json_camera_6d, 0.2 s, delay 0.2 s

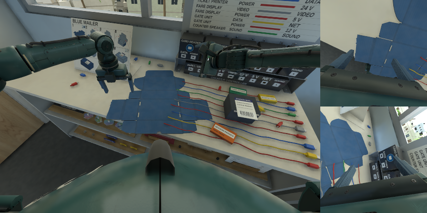R 162 -213 585, -41 -30 86, 16 -95 -26, 110. L -188 -77 584, 4 65 76, 100 -3 -3, 110. Base. Head 0 50. Camera 1256, 0 -64 -77
{"right": {"position": [0.162, -0.213, 0.585], "rotation": [-0.900, -0.029, -0.435, 0.156, -0.953, -0.260], "gripper": 0.110}, "left": {"position": [-0.188, -0.077, 0.584], "rotation": [-0.002, -0.762, 0.648, 0.999, -0.025, -0.026], "gripper": 0.110}, "base": [0.000, 0.000, 0.000], "head": [0.000, 0.872]}

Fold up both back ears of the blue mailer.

{"right": {"position": [0.196, -0.179, 0.618], "rotation": [-0.753, -0.642, -0.142, 0.637, -0.766, 0.084], "gripper": 0.110}, "left": {"position": [-0.188, -0.077, 0.584], "rotation": [-0.002, -0.762, 0.648, 0.999, -0.026, -0.027], "gripper": 0.110}, "base": [0.000, 0.000, 0.000], "head": [-0.001, 0.871]}
